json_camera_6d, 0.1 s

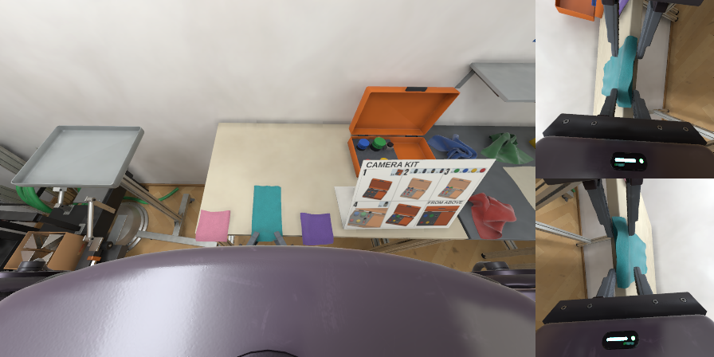R 37 232 700, -40 -58 71, 1 -78 -63, 32. L -45 232 701, 41 -57 71, 0 77 63, 26. Base. Head 0 60. Camera 727, 0 -50 -87
{"right": {"position": [0.037, 0.232, 0.700], "rotation": [-0.918, 0.244, -0.311, 0.008, -0.776, -0.631], "gripper": 0.032}, "left": {"position": [-0.045, 0.232, 0.701], "rotation": [0.911, 0.264, -0.318, -0.004, 0.775, 0.632], "gripper": 0.026}, "base": [0.000, 0.000, 0.000], "head": [0.001, 1.051]}

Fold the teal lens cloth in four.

{"right": {"position": [0.037, 0.233, 0.698], "rotation": [-0.918, 0.243, -0.312, 0.009, -0.775, -0.631], "gripper": 0.018}, "left": {"position": [-0.045, 0.232, 0.698], "rotation": [0.910, 0.264, -0.319, -0.003, 0.774, 0.633], "gripper": 0.018}, "base": [0.000, 0.000, 0.000], "head": [0.002, 1.050]}
